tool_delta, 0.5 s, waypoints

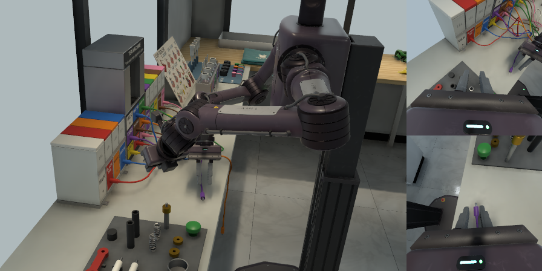R 43 786 1265, 4 82 -57, -100 0 -7, 24. L -105 606 1042, -35 74 57, 85 0 52, 24. Base. Camera 1620, 2 44 90, 100 -5 0

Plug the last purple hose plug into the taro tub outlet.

R473504542499500502500 L500500500 B500500500
